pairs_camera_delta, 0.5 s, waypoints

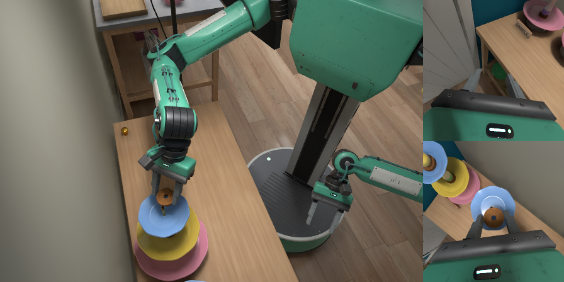R -117 135 809, -20 84 50, -90 -35 24, 48. L 334 257 980, -30 94 15, -91 -33 26, 59. Base. Camera 1051, 1 -61 -79

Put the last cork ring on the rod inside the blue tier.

R: position x=-9 y=+22 z=-6 rotation rx=-0.4 ry=+0.1 rz=-0.1 grip=-10 | L: position x=+0 y=+0 z=+0 rotation rx=-0.2 ry=+0.5 rz=+0.4 | base forward=+0 left=+0 turn_left=+0.0
